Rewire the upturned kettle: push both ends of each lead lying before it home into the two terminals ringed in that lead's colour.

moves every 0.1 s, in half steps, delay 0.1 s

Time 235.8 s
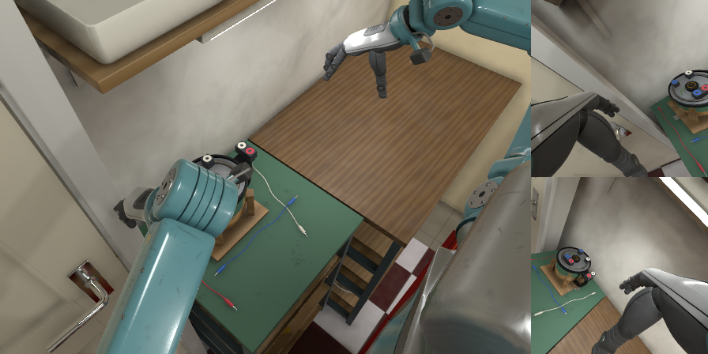C554 R548628401500600500413500549096t515488623i521606624m504606625e638602385 L464633319500600500587500451096t515512623i521394624m504394625e470607238

hold
Lm500502500
Li498500500m500519499
Li496500500m500544485
Li495500500m501556462
Lm502543456
Li498500500m502519467
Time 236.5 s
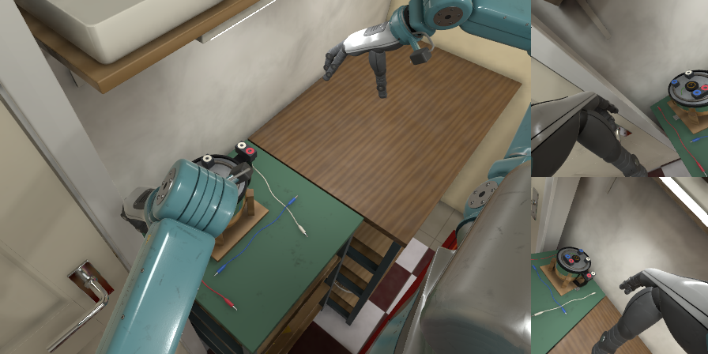C554 R548628401500600500413500549096t515488623i521606624m504606625e638602385 L464633319500600500587500451077t515512623i517395624m505446601e470607238

Lm501505486
Lm500502493
Lm500500495
Rm500498500
Ri498500500m500481499
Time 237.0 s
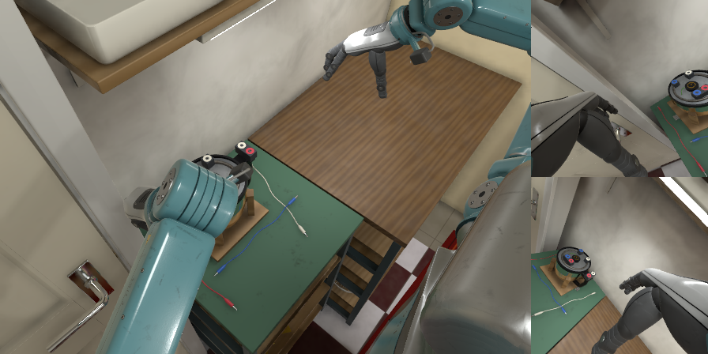C554 R548628401500600500413500549096t515488623i521606624m504606625e638602385 L464633319500600500587500451072t515512623i516395624m506457575e470607238

Ri496500500m500456485
Ri495500500m501444462
Rm502457456
Ri498500500m502481467
Rm501495486
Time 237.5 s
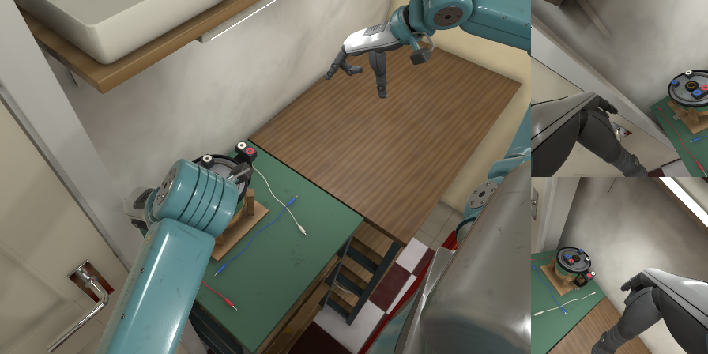C554 R548628401500600500413500549072t515488623i516604624m505546586e638602385 L464633319500600500587500451072t515512623i516395624m506456574e470607238

Rm501498493
Rm500500495
B500495494
B500482479
B499466461
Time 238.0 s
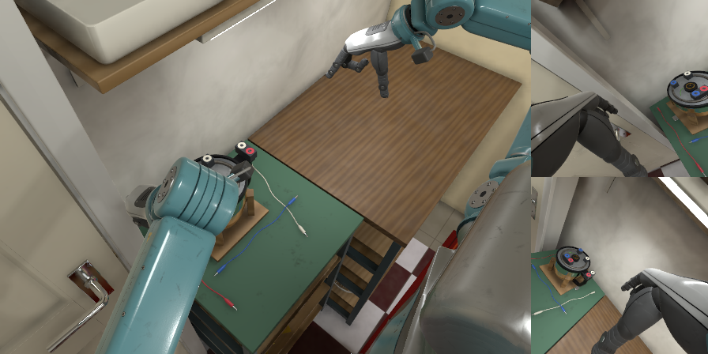C554 R550627402500600500414500550072t515488623i516605624m506544574e639602385 L465633321500600500586500450072t515512623i516395624m506456574e470607240

B498454448
B497449443
B498453447
B499464459
B499481477
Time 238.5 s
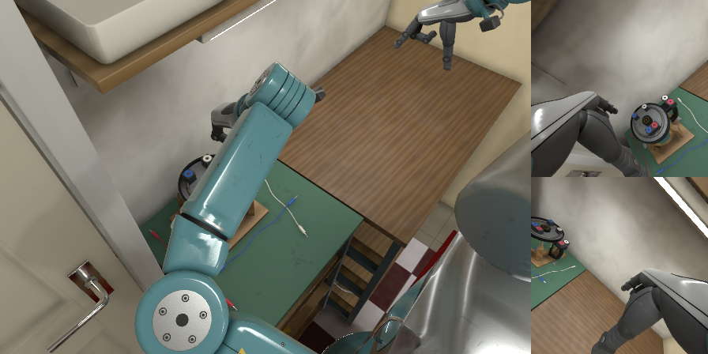C554 R591628427500600500425500566072t515488623i516605624m506544574e673602392 L493633364500600499575500434072t515512623i516395624m506456574e480607280

hold
hold
hold
hold
hold
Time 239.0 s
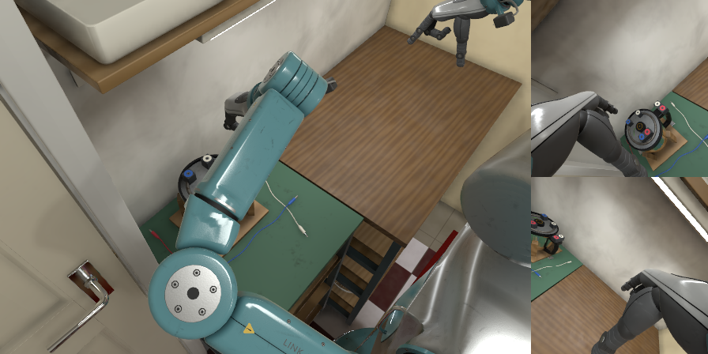C554 R596627428500600500426500568072t515488623i516605624m506544574e680602393 L495633367500600500574500432072t515512623i516395624m506456574e483607288

hold
hold
hold
hold
R496508495505494503500t500505501i499495501 L503508502t500495501i500505501
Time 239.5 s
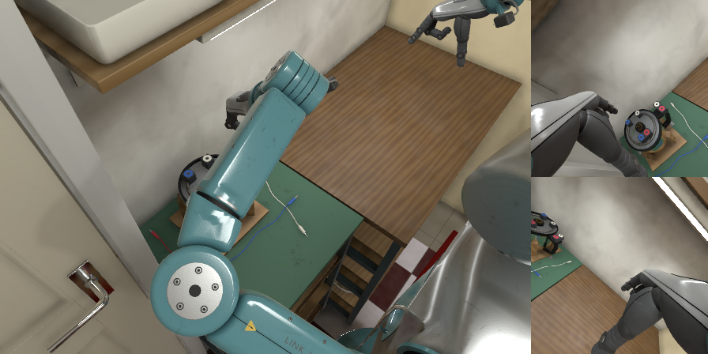C554 R596628429500600500426500568072t515488623i516605624m506544574e680602393 L496633368500600500574500432072t515512623i516395624m506456574e483607288

R490520490511484504500t500511501i499489501 L504520505501500498500t500489501i500511501
R483536486520472509500t500512501i500489501e519566515 L509538512t500488501i500512501
R475550479529462514500t500511499i500488496e527566501 L512552516504500497500t500489500i499513496
R469558474534456517500t500510494i500487488e534540476 L517566519505500496500t500490494i499513487
R468560471537454516500t500512487i501486483e536512460 L519572520505500496500t500488487i501513483
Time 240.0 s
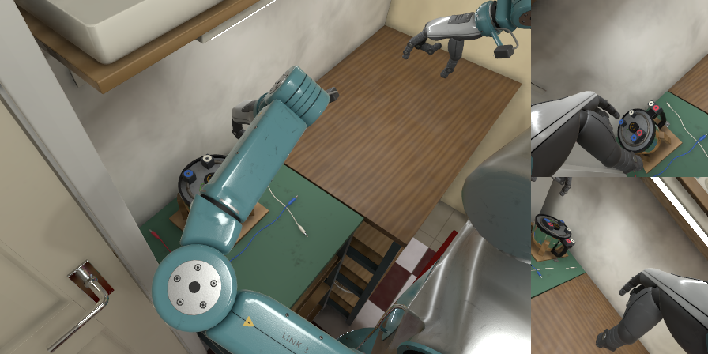C554 R591636426490598517414483548050t515502624i515589623m506544574e684613394 L498642371502600502574500432050t515498624i515411623m506456574e483611290

R470562472537454516500t500512484i501489486 L521578521505500496500t500488483i501510486
R471564474534454517500t500510487i501490493 L521578521505500496500t500490487i501510494
R471566474534452517500t501512493i501490498 L521578521505500496500t501489493i501510499
R471564474534452517500t501510497i500495500 L520576522505502496500t501490497i501511500
R471560477534456517500t501505499i501495500 L518574521505502496500t502489499i501505500
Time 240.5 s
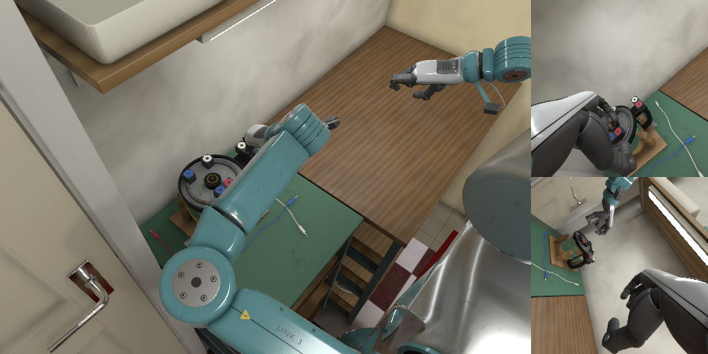C554 R582652419464585538407462498022t516520607i517570607m506544574e691615386 L504663376505600505574500432023t516480607i517430608m506456574e482622293

R472556480532460516500e482488520 L517570519506500497500t500495500i500503499e503536511
R472554480531460515500e466468532 L517566519505500496500t499505500i500501500
R474554481530460512500i500499500e459476541 L515562518505500496500t500503500i500502500
R474554481529462514500t500502500e462506548 L515564518505500496500t500499500
R472556480531458515500e465534551 L517570519505500496500t501497500i500501500
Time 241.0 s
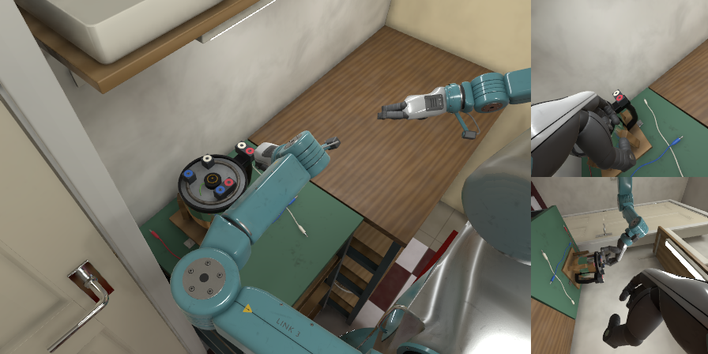C554 R574666414439567543422458453017t517523606i517567608m506544574e686612392 L508681381509599510573500432017t517477607i517434608m506456574e483633297

R471560479534454517500t500499500i500499500e465558551 L520574522505500496500t501495500
R468564480535452515500t500503499i500495498m500500499 L520578522505500496500t501493497i501507497m500500499
R468564480535454515500t500501500i500499500m500499500 L518576521505500496500t500500499i500501500m500501500
R470562481537454516500t501505499i501497499m500500499 L519574520506500497500t500499499i500502499m500500501
R471564482537454516500t501501501i500502501m500500501 L519572520506500497500t500501501i500497501m500500501e521542512
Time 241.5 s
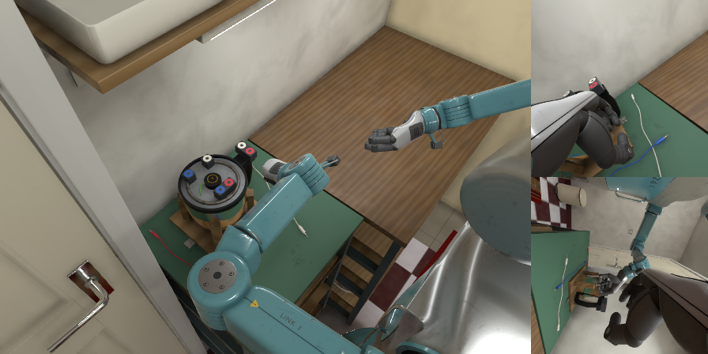C554 R564683408413541527460472413013t517527606i518565607m506543574e676634406 L514702388513598514573500432010t517472605i518437607m506457574e488648301

R469564485535456515500t500500501 L517568519505500496500i500498501e521536512
R469560485533458514500 L514558517504500497500t500500501e519532511
R474552485530464512500 L512546511504500497500e516528509
R479540488525472509500 L509534509
R486524492516480504500 L506522506
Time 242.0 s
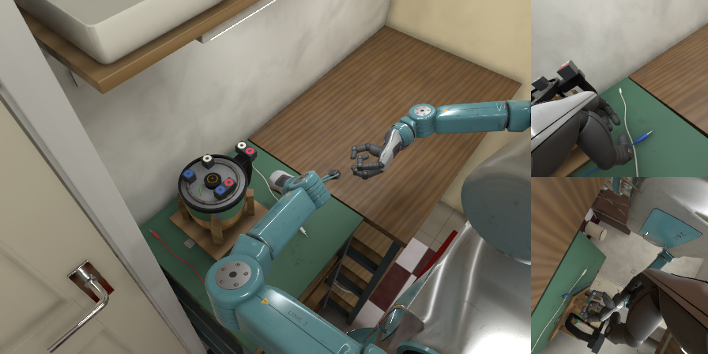C554 R557696404404526505493494400013t517527607i518566608m506544574e668657407 L518716392516597517573500432010t518471606i518436608m506457574e492655304

R493514496508488502500 L504514505501500498500
R497506498504496500500
hold
R500500500500500500500
hold
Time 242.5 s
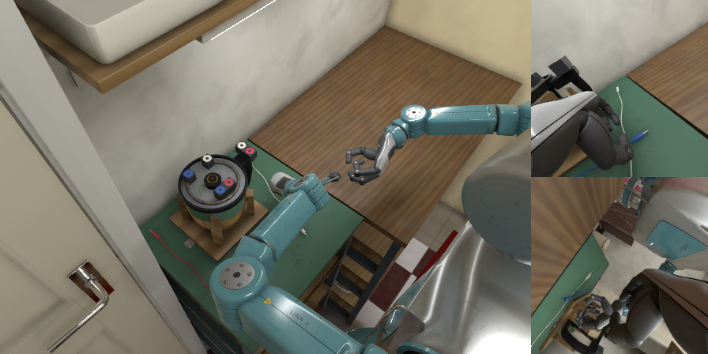C554 R555699402403525500500500400013t517527607i518566608m506544574e664661407 L519718392517597517573500432010t517471606i518436608m506457574e493657304

hold
L502510501
L503524502
L508540507500502500500
L509546509502502501500
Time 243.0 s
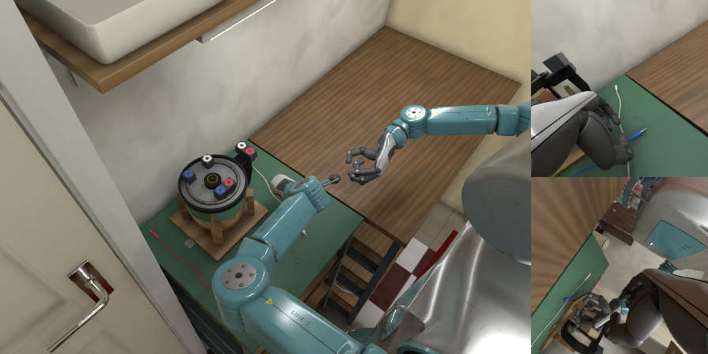C554 R555699403403524499501500400013t517527607i518566608m506544574e664661407 L519722393517597517573500432010t517471606i518436608m506457574e494658304

L507544508
L505536507t500497500i500503500
L504526505t500495500i500505500
L503516502i500505500e506502506
Li500505500
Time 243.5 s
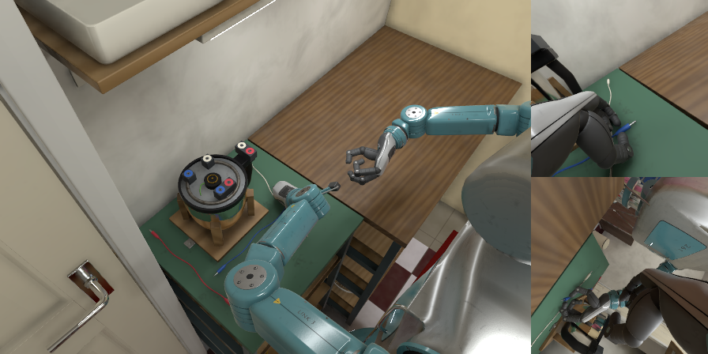C554 R555699403403524499501500400013t517527607i518566608m506544574e664661407 L521731395516597518573500431005t518468606i518439608m506457574e499664306

Lt500498500i501505500
Li501505500
Lt500498500i501505500
Lt500497500i500505500
Lt500497498i500504497
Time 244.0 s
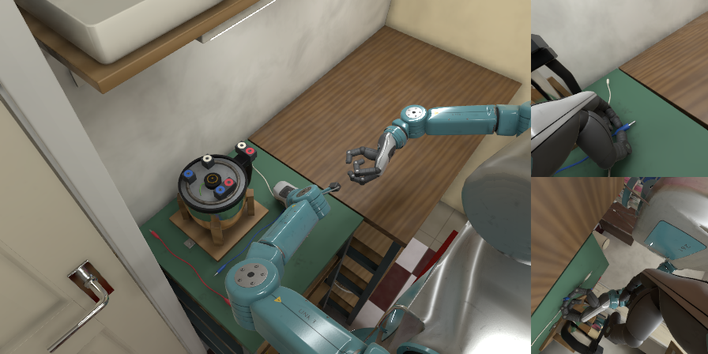C554 R555699403403524499501500400013t517527607i518566608m506544574e664661407 L521731395516597518573501431000t518465606i519445608m506457574e499664306

Lt502486492i503513491m500500497
Lt503477484i505520483
Lt504475482i506522481m500500497
Lt504475483i506524481m500500497
Lm500500497
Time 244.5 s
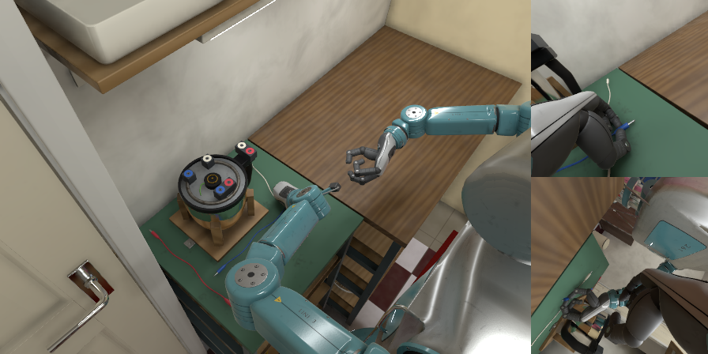C554 R555699403403524499501500400013t517527607i518566608m506544574e664661407 L521731395516597518573501431000t518463604i519446607m506457571e499664306

Li506524480m500500497
L497502501t503475482i506524479m500500497
L500490500500502500500
L501472498499504502500i506524478m500500497
L504444489500512509500t503477483i506523479m500500497
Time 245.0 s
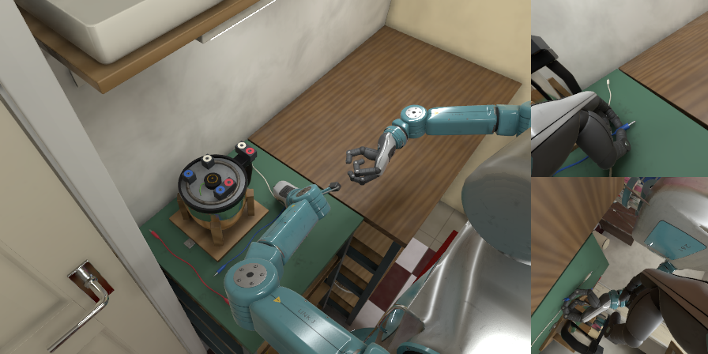C554 R555699403403524499501500400013t517527607i518566608m506544574e664661407 L521730395516597518572501431000t518463605i519446608m506456567e498663306

L509426480500522516500t502480486i505521483m500500497
R494500494 L512416475502530522500t502483489i504518486m500500497e464442487
R487500486 L515414469501536526500t501486492i503515489e464434487
R476498473 L516414468501538528500t501484490i504517487m500499498e468434484
R465498460 L514416467501538528500t502481487i505520484m500498499e472434484
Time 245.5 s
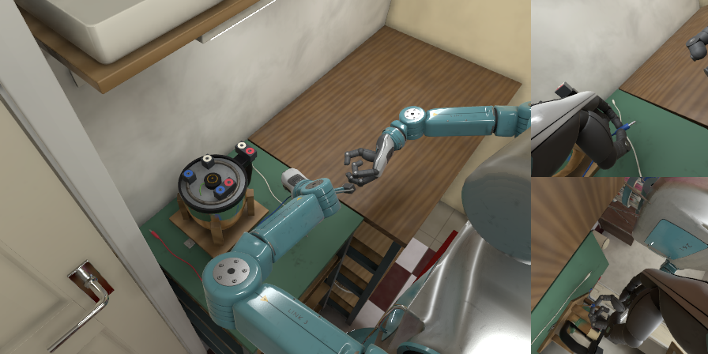C554 R553699401403524499501500400013t517527607i518566608m506544574e663662407 L523710388502599517552513415000t518463606i519446608m506456562e491651303

R455500450 L514418467501538528500t502478485i505522481e476432482
R447500443 L512424466501536528500t503476483i506523479m500499501e478434478
R446500440 L510426466501536528500t503475482i506524478m500500501e482434479
R446500440 L508432465501538528500t503477484i506523480e480436470
R448500441 L505436466501538526500t502480487i505521483e485438469
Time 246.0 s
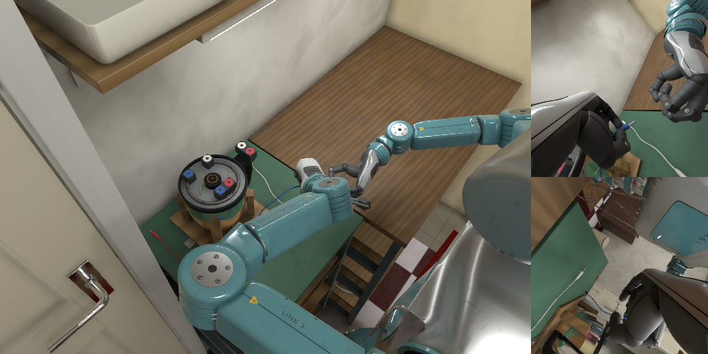C554 R540699387403524499501500400013t517527607i518566608m506544574e656668408 L525688380483596521515524404000t518463606i519446608m506455562e484634298

R449498444 L504440468501538526500t503478484i506523480
R454498447 L501444466501536528500t502481487i505520483m500500499
R459500454 L499450465501536528500t501484490i504517486m500499498
R468500464 L496456466501538526500t501488493i503514490
R476500473 L493460467501538526500t501489494i503513491m500500499
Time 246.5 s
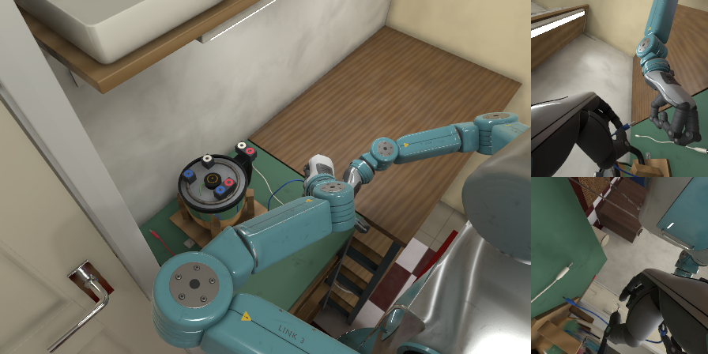C554 R528699373403524499501500400013t517527607i518566608m506544574e644673409 L525673371468590531476524406000t518463606i519446608m506454561e480619288

R485500482 L492462466502536529500m500501501e494454446
R490500490 L492464466502536529500e497450443
R496500495 L490466465501538528500
L489466466501538526500
L491466467501536526500
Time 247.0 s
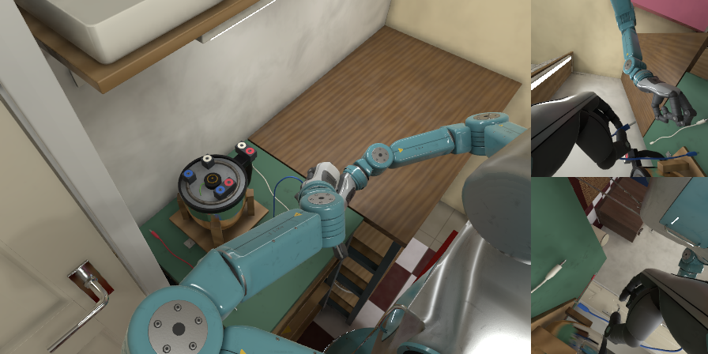C554 R525698369403524499501500400013t517527607i518566608m506544574e639673409 L523663362460579546440515421000t518463606i519447608m507455562e479607273

L490468469500534525500
L491472475500528521500
L494478478502522517500
L494486485500514512500
L496492491499508506500
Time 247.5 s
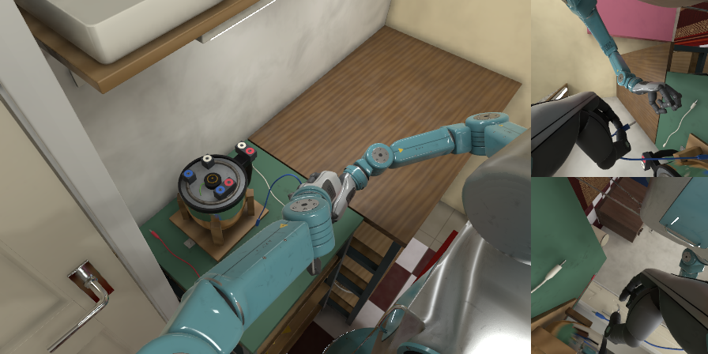C554 R525698369403524499501500400013t517527607i518566608m506544574e639673409 L520655355459570558420502440000t518463606i519447608m507455562e481597259

L497496496500504504500
L500500500
hold
hold
hold
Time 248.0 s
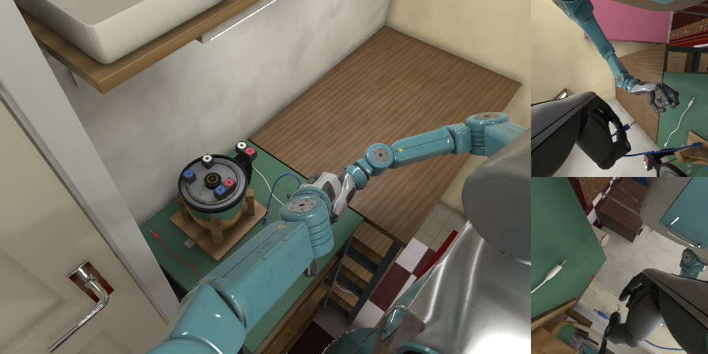C554 R525698370403524499501500400013t517527607i518566608m506544574e639673409 L520655355458569559418500442000t518463606i519447608m507455562e482595258

hold
hold
hold
hold
hold
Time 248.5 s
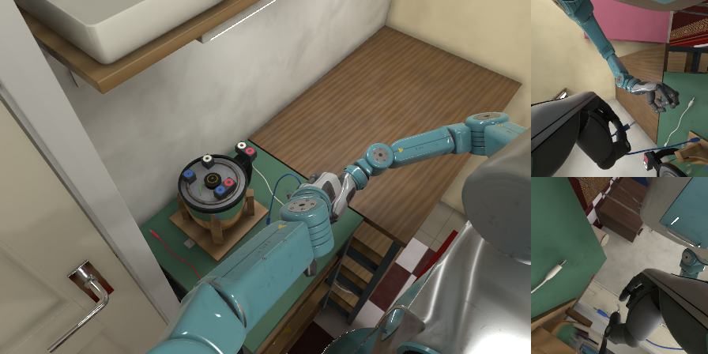C554 R525698370403524499501500400013t517527607i518566608m506544574e639673409 L520655355458569559418500442000t518463606i519447608m507455562e482595258

hold
hold
hold
hold
hold
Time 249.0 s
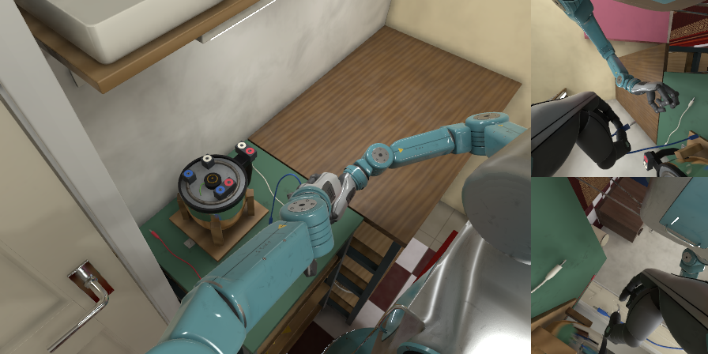C554 R525698370403524499501500400013t517527607i518566608m506544574e639673409 L520655355458569559418500442000t518463606i519447608m507455562e482595258

hold
hold
hold
hold
hold
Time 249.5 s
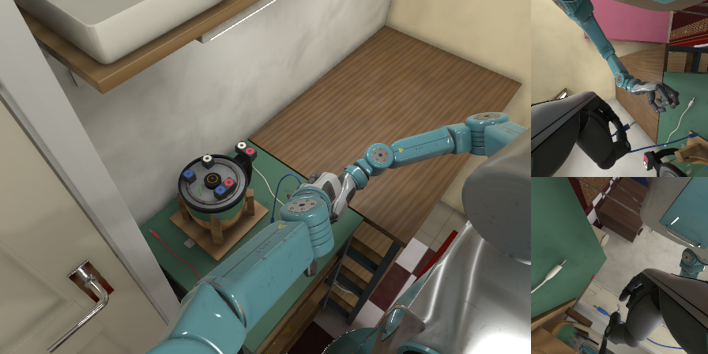C554 R525698370403524499501500400013t517527607i518566608m506544574e639673409 L520655355458569559418500442000t518464606i519447608m507455562e482595258

hold
hold
hold
hold
hold
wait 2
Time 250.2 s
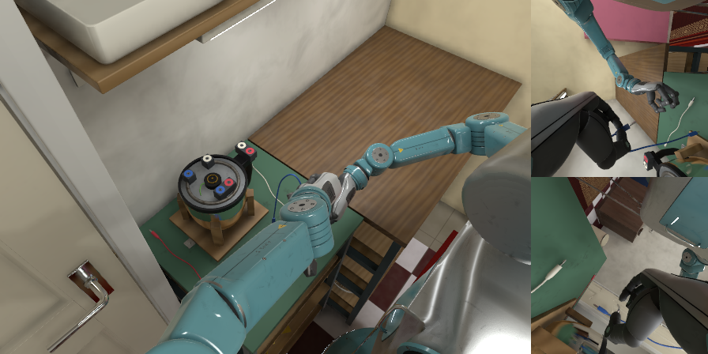C554 R525698370403524499501500400013t517527607i518566608m506544574e639673409 L520655355458569559418500442000t518464606i519447608m507455562e482595258

hold
hold
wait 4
Lt500489494i503513490m500500501
R497500498
R490502494
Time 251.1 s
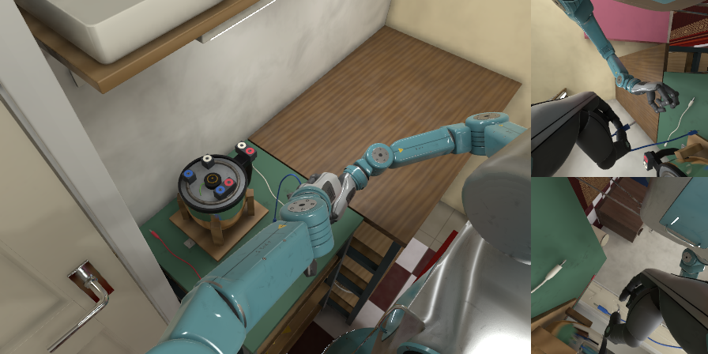C554 R525698370403524499501500400013t517527607i518566608m506544574e639673409 L520655355458569559418500442000t518464606i519447608m506455562e482595258

R478504490499500502500
R466506483
R459506479497500501500
R462506481497500501500
R472504484
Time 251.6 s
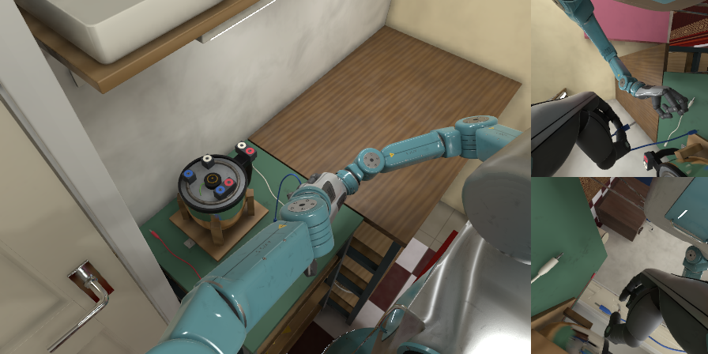C554 R518699366403523499501499400013t517527607i518566608m506544574e632676408 L520655355458569559418500442000t518464606i519447608m506455563e482595258

R481502489499500502500
R489502496
R497502498
hold
hold
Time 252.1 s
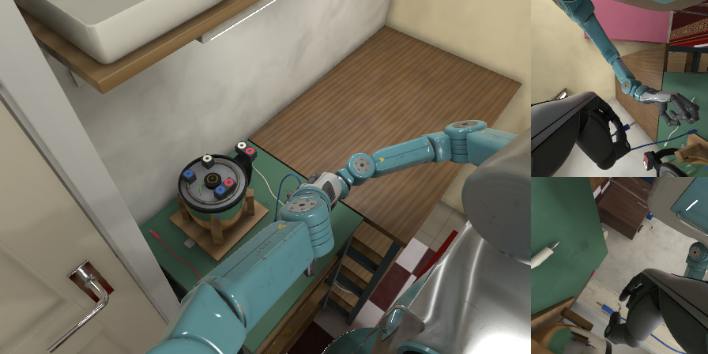C554 R513700364403523499501498400013t517527607i518566608m506544574e627678407 L520655355458569559418500442000t518464606i519447608m506455563e482595258

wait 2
R489502499t501502500
R479504500t500503499i500498499m500500499
R475506500501500498500i500498500m501500500
R475506500t500501499m500500499
R480506498t500503499i500497499m500500498
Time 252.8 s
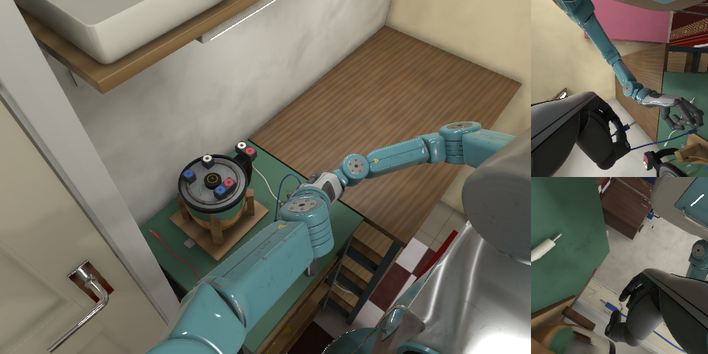C554 R509701364403523499501498400010t517529606i518565607m507544574e624678406 L520655355458569559418500442000t518464606i519447608m506455563e482595258

R489506499t500503500i500496500m499500500
R496502500t500503501i500496501m500500501
Rt500503501i500496501
Ri500495500
Rt500502500i501495500
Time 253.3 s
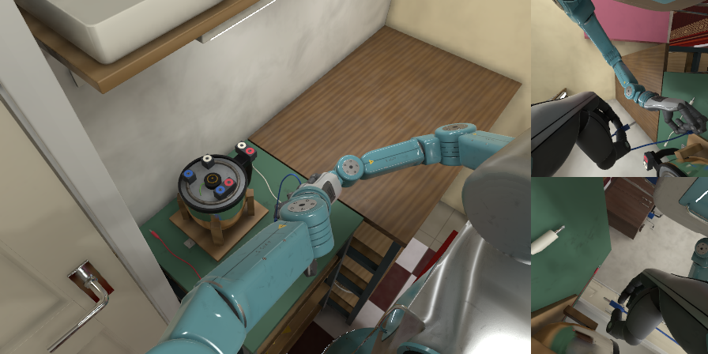C554 R507702364403523499501498400004t517533606i518560608m506543574e621679405 L520655355458569559418500442000t518464606i519447608m506455563e482595258

Rt500503500i500495500
Ri500495500
Rt501503500i501495500
Rt500499499i500498499
Rt501502498i501497497m500500498
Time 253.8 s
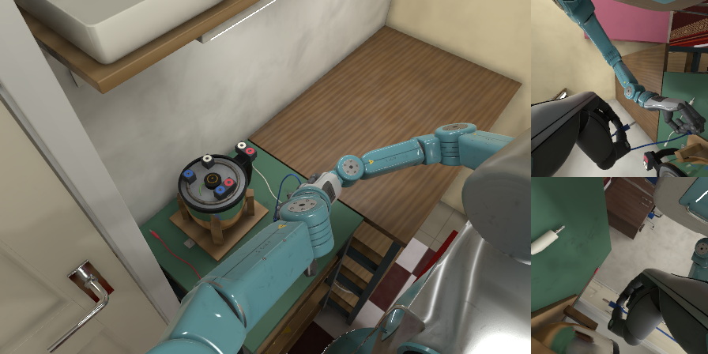C554 R507702364403523499501498400000t518535607i519555609m506543574e621679405 L520655355458569559418500442000t518464606i519447608m506455563e482595258

Rt501504497i501496496m500500497
Rm500500497
Rt500505498i500495498m500500497
Ri501495498m500500497
Rm500500497
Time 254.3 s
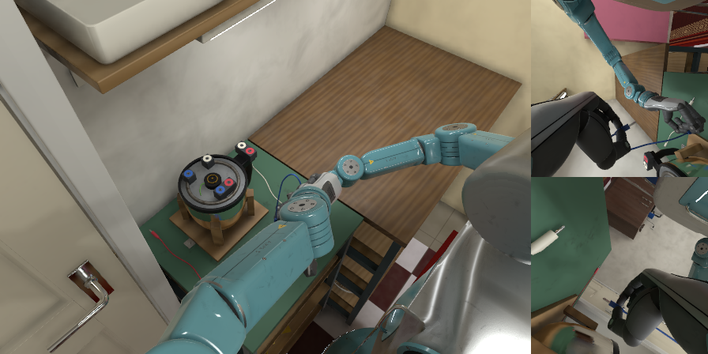C554 R507702364403523499501498400000t518536606i519554608m507544570e621679405 L520655355458569559418500442000t518464606i519447608m506455563e482595258

Rt501508496i502493496m500500497
Rt501513494i502489493m500500497
Rt502515492i502486491m500500497
Rt502515491i502485490m500500497
Rt502515491
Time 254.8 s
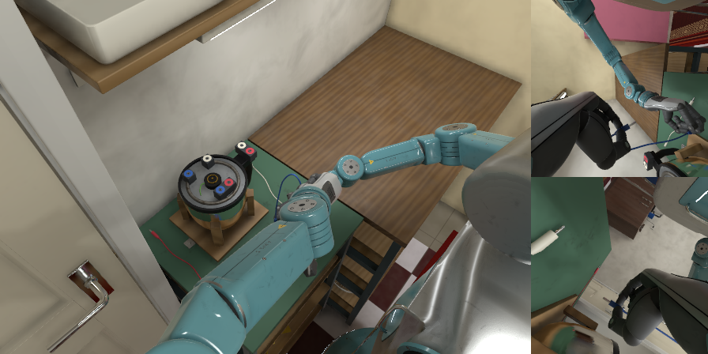C554 R507702364403523499501498400000t518537606i519553608m507544566e621679405 L520655355458569559418500442000t518464606i519447608m506455563e482595258

Rm500501498
hold
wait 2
R498492499500502500500 L488502505502498501500
R498482499 L473506512503496504500
R500464500500504500500 L451510523507492508500
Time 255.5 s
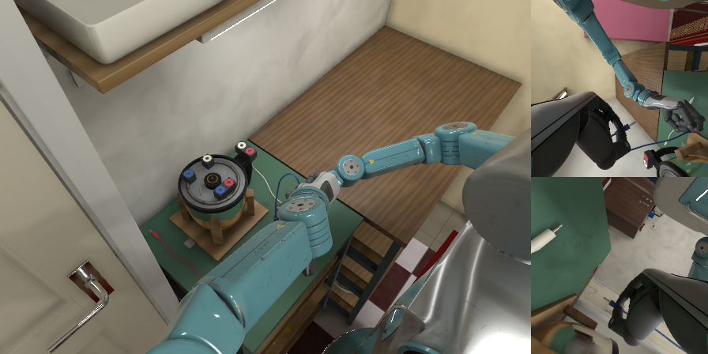C554 R507701364403523500500498400000t518537606i519553608m507545563e621678406 L518655356457568559419500442000t517464606i519447608m506455563e482595258

R500448500500504500500 L433514534510488510500
R500432500500506500500 L420516540514486512500
R496424503500508500500 L415518542515486515500e482546513
R492422507500510500500 L414518544515484515500t501488494i503514488e482546513
R488422509500510500500 L414518544513484514500t502485492i504517486e485548519
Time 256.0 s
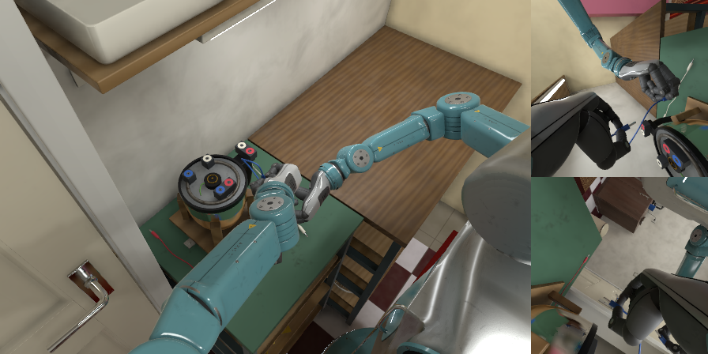C554 R506685364403523505494498400000t518537606i519553608m507545563e619663414 L499659366444557560426498433000t517464606i519447608m506455563e478605259

R482426520500512500500 L412518543514484512500t502482490i504519484
R475432528500514500500 L414516544515486515500t503480487i505521481
R470442538500516500500 L414518544515486515500t503477485i506522479
R465450542500518500500 L414518544515484515500t504473480i506525478e493552526
R465462542500516500500 L417518543516484513500e495552529
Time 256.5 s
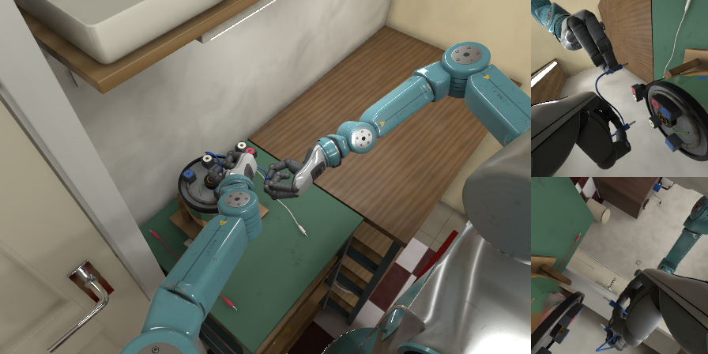C554 R501667372404523518481498402000t518537606i519553608m507545563e611634420 L475663377430542557436499423000t518463606i519447608m506455563e474618265

R468470537500514500500 L423514539514486512500
R473480533500512500500 L438514534510490510500
R477486524500510500500 L450508527509492509500
R487492516500506500500 L467506518506494506500
R491494511500504500500 L480504512504496505500t504476482i506523481m500500499
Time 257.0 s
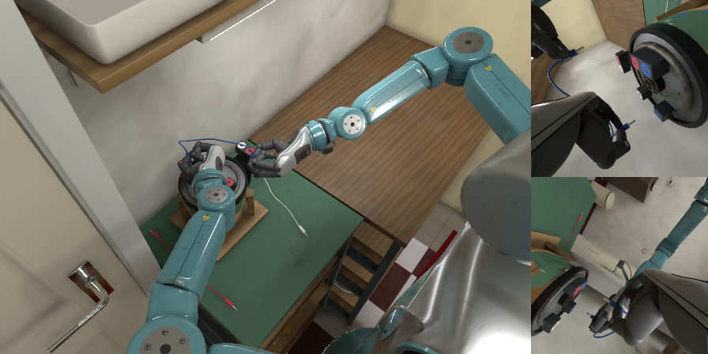C554 R493661381407523528470498404000t518537606i519553608m507545563e607625418 L457666386420529553445501416000t518463606i519447608m506455563e474630272

L491502504t503479486i505520485m500499498
Lt502483489i504517488
R500500500 L500498500t502486492i503514491
hold
Lm500501501
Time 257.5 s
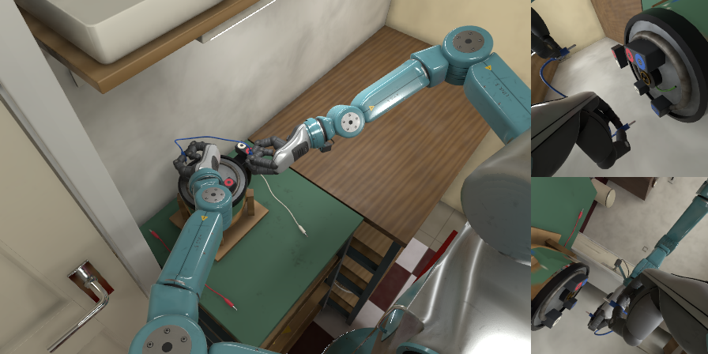C554 R493661382407523529469498405000t518537606i519553608m507545563e606624418 L455666387419527552446501416000t518463606i519447609m506454561e474632273

hold
hold
hold
L500510500502500501500
L500522500504500505500
L498532499505500507500
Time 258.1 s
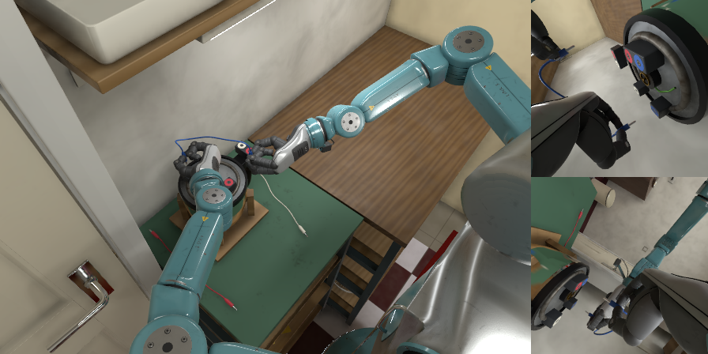C554 R493661382407523529469498405000t518537606i519553608m507545563e606624418 L456668387419526553446502416000t518463606i519447609m507455562e474635273

L497534501505500507500
L499530502504500505500
L502524501503500504500
L500520500
L500516500
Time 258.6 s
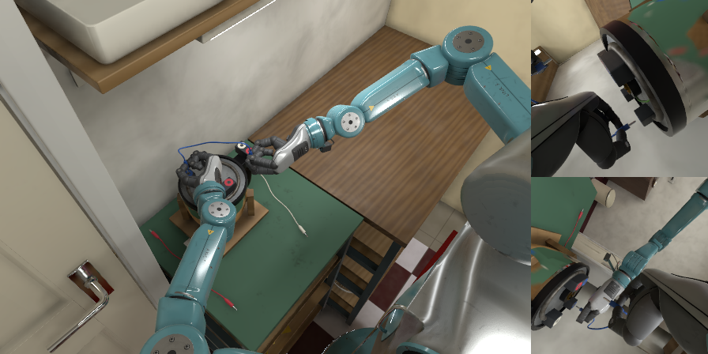C554 R493661382407523529469498405000t518537606i519553608m507545563e606624418 L455675387418521553446502416000t518463606i519447609m507455562e474643272

L500510500
L500506500
L500504500
hold
hold
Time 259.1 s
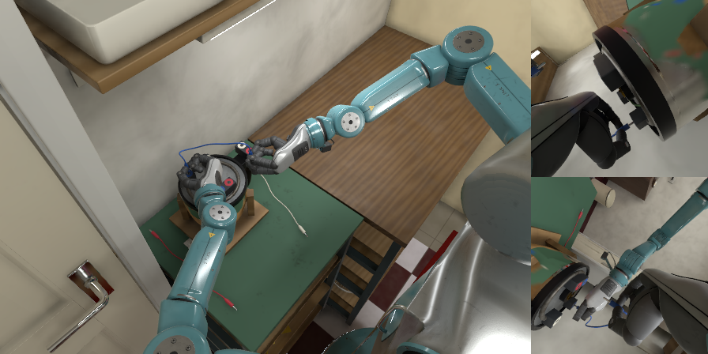C554 R493661382407523529469498405000t518537606i519553608m507545563e606624418 L455677387418521553446502416000t518463606i519447609m507455562e475645273

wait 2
L500508500
L501516498
L499522497t502485491i503515489m500500501
L498524495t503482489i504518487e504510497
L498528492t504479486i505520484
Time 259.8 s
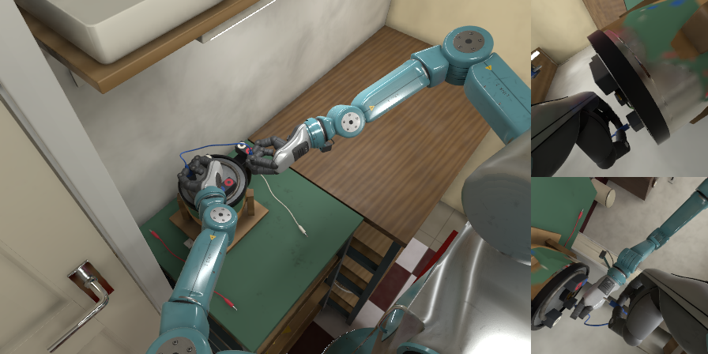C554 R493661382407523529469498405000t518537606i519553608m507545563e606624418 L455679387418520553446502416000t517463606i519447609m507455562e475647273

L496526491t504477484i505522482
L496526491t505475482i506524479
Lt506473479i507526476
hold
Lt506474479
L497522494
L497510496
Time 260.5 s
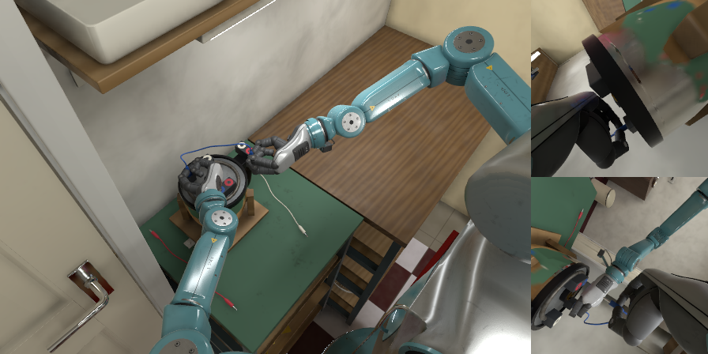C554 R493661382407523529469498405000t518537606i519553608m507545563e606624418 L455680387418519554446503416000t516462606i519446609m507455562e475648272

L500498500
L499496502
L500496500t504479485i505521483
Lt501492496i502508496
Lt499500500i500499500
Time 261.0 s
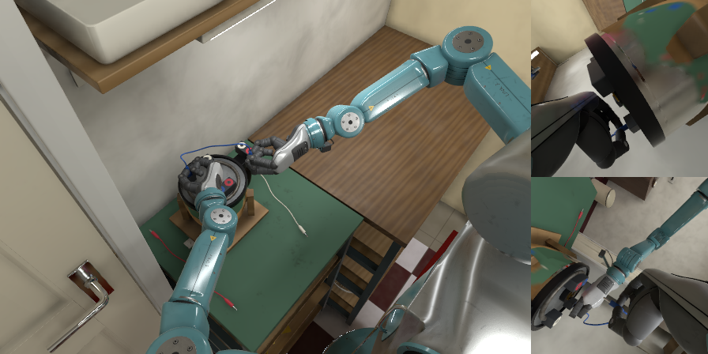C554 R493661382407523529469498405000t518537606i519553608m507545563e606624418 L455679387418521553446502416000t516462607i519447609m507455562e475647273

Lt499501500
Lt499502500i499498500
Lt499503499i499498500
Lt500506499i499493499m500501502
Lt500511499i498488498m500501506
